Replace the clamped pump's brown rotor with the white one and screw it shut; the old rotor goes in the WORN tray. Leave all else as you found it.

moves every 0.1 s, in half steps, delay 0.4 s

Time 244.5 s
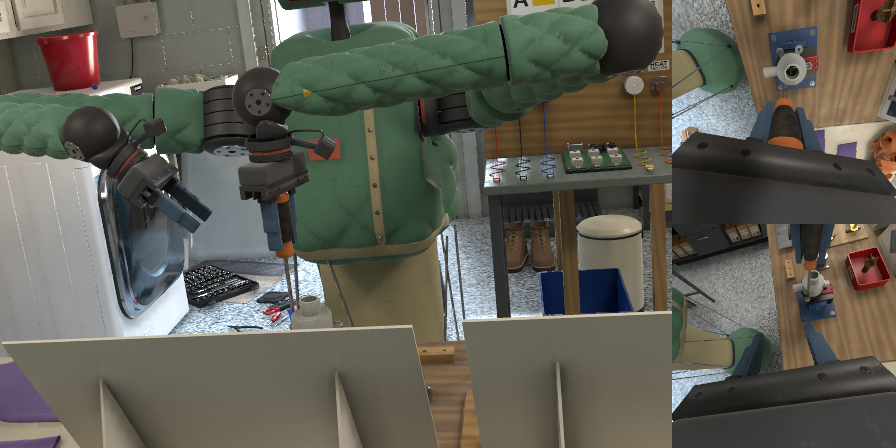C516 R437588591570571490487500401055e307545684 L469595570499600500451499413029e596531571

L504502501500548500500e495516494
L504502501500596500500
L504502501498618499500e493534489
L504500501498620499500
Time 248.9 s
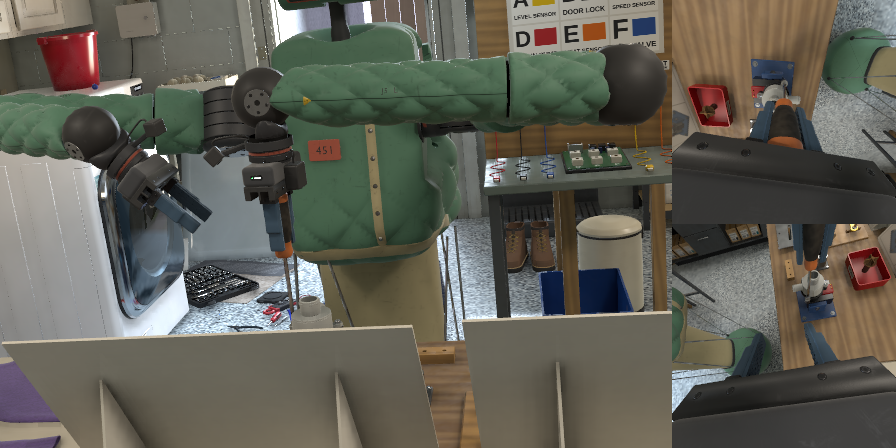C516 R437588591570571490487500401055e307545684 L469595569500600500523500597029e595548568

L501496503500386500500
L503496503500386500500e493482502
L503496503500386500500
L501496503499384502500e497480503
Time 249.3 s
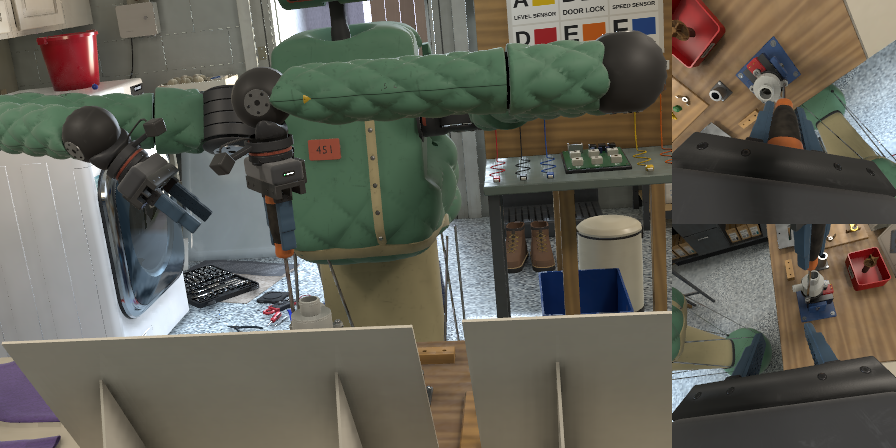C516 R437588591570571490487500401055e307545684 L469595569500600500445500583029e595543569

L501496503499386502500
L503496503499382502500e492476504
L503496503500380500500
L501496503500380500500e491476503
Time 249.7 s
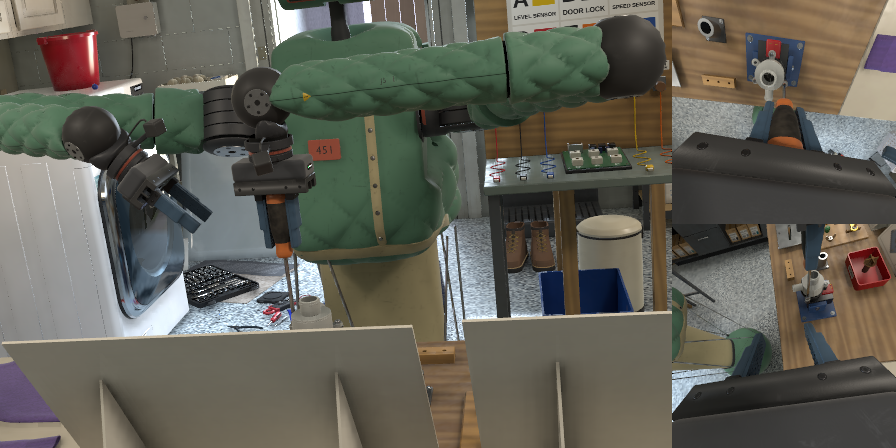C516 R437588591570571490487500401055e307545684 L469594570500600500402500517029e595538570

L501500503500438500500
L502504501500530500500
L504506501500596500500e497532491
L504502501500618500500
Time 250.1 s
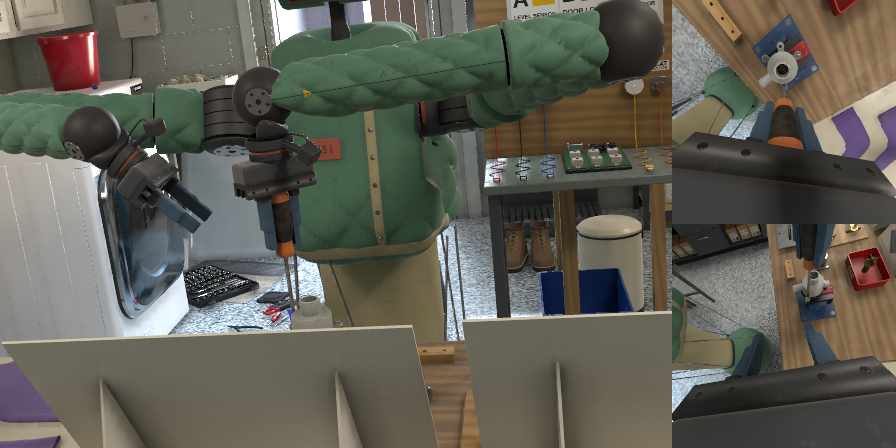C516 R437588591570571490487500401055e307545684 L469594570500600500420500439029e595533571

L504500501500620500500
L504500501498618499500e495534490
L504500501498616499500
L504500501498616499500e494530492
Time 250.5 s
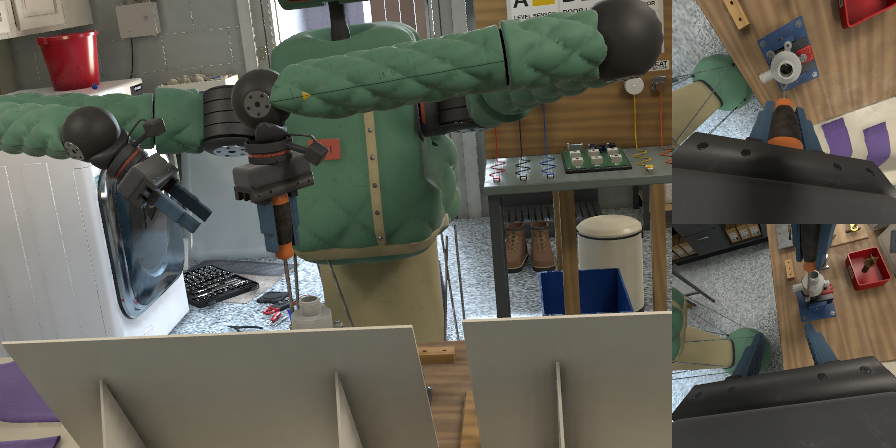C516 R437588591570571490487500401055e307545684 L469595570500600500419500441029e595534571

L502500501498616499500
L502500501500614500500e492526493
L502500501498614499500
L502500501498614499500
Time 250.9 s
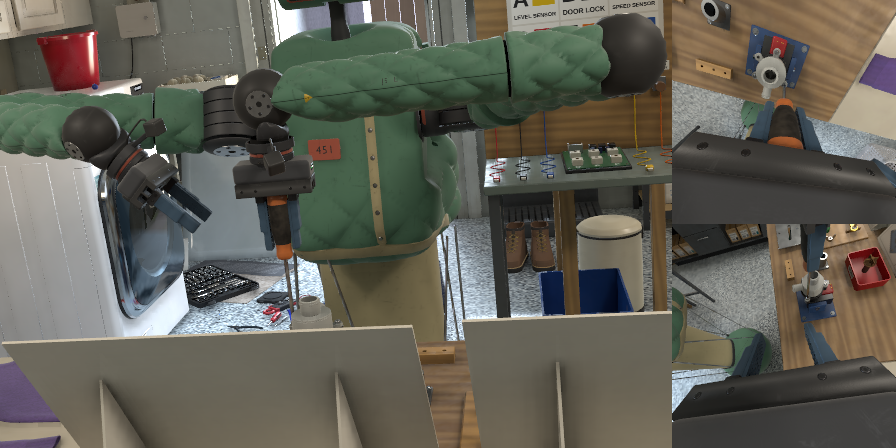C516 R437588591570571490487500401055e307545684 L469595570499600500404500530029e596540569

L502500501498616499500e490528493
L502500501498612499500
L502500501498614499500
L502500501498616499500e494526494
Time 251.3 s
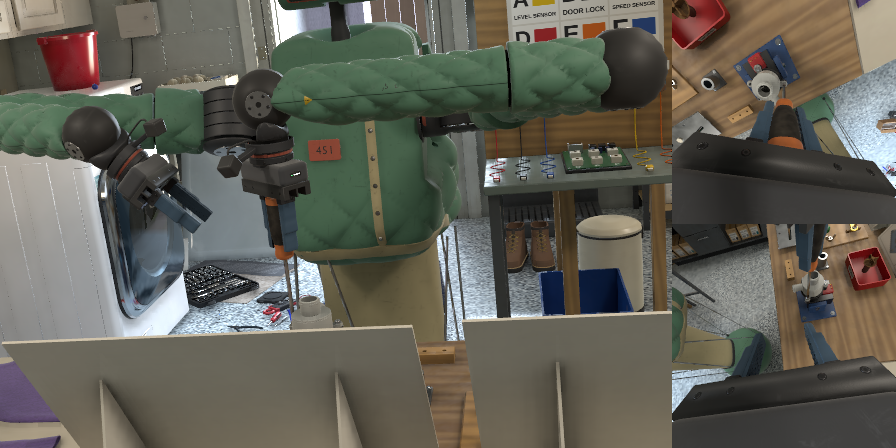C516 R437588591570571490487500401055e307545684 L469595570499600500447500585029e596544569

L502500501500614500500
L504500501498614499500e493518496
L504500501498612499500
L504500501498616499500
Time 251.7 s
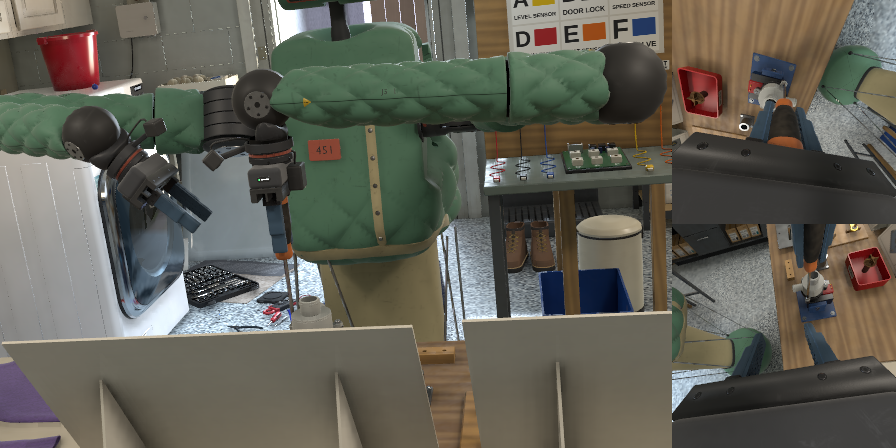C516 R437588591570571490487500401055e307545684 L469595570500600500525500597029e595548568

L502500501498614499500e491522495
L501500503498616499500
L501500503498612499500
L501500503498616499500e493520496
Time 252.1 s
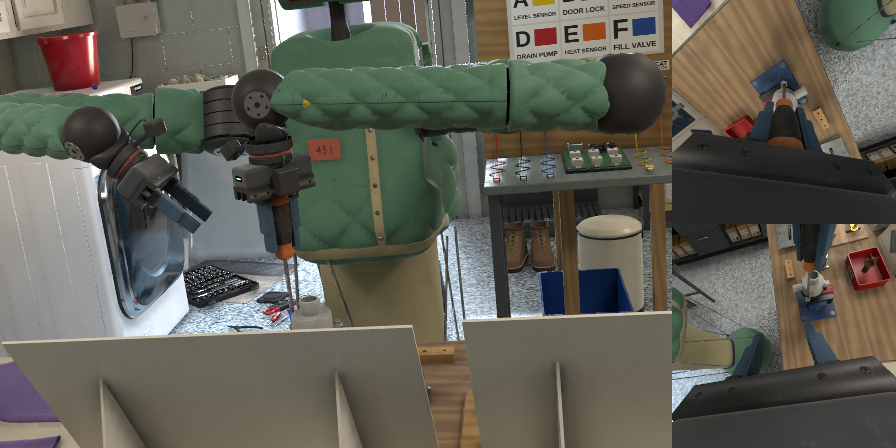C516 R437588591570571490487500401055e307545684 L469595569500600500587500549029e595552567

L504500501500614500500
L504500501500616500500
L504500501500592500500e492516498
L504500501500552500500
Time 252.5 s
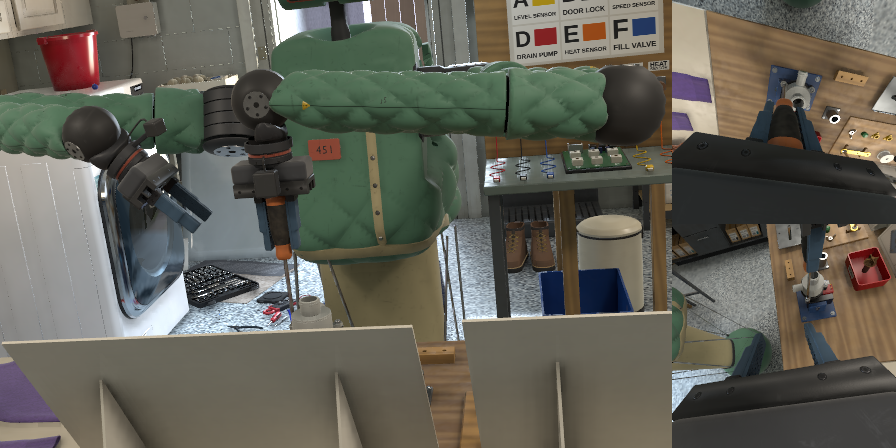C516 R437588591570571490487500401055e307545684 L469595570500600500595500470029e594556567

L503500503500516500500
hold
hold
L502496501
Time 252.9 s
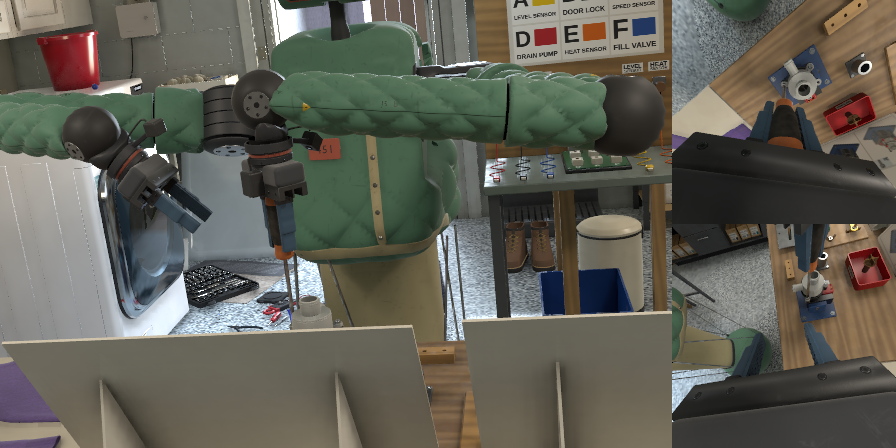C516 R437588591570571490487500401055e307545684 L469595570500600500548500413029e594558566

L504492501500492500500
L504492501500454500500
L503492503498412499500
L501496503498390499500e496488499
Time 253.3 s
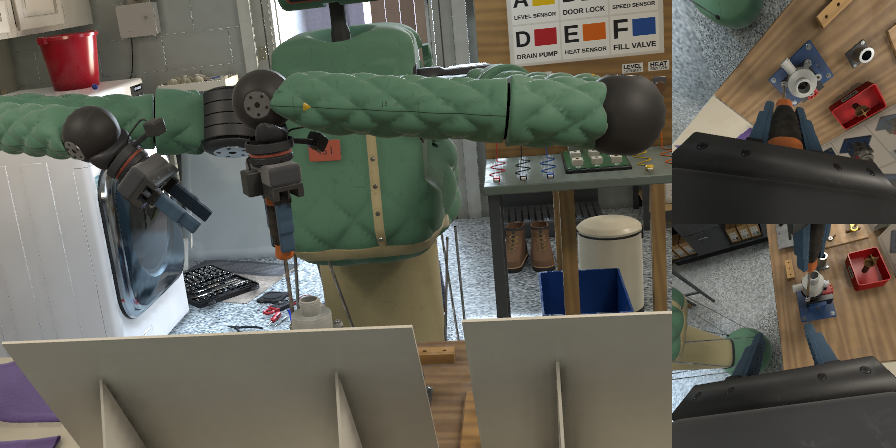C516 R437588591570571490487500401055e307545684 L469595570500600500542500409029e594558567

L501496503500388500500
L502496501500386500500e500486500
L502498501500388500500
L502496501500386500500e496484501
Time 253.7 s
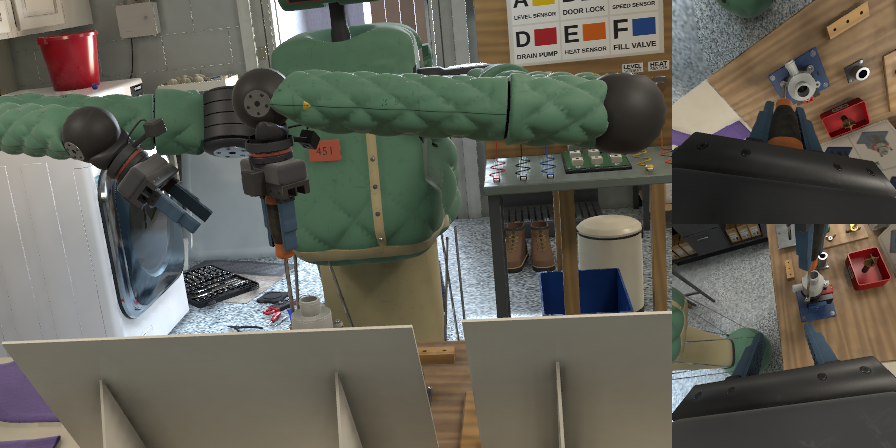C516 R437588591570571490487500401055e307546684 L469595569500600500568500426029e594557567

L503496503500386500500
L503496503499388502500
L503496503499384502500e496488501
L504496501500384500500
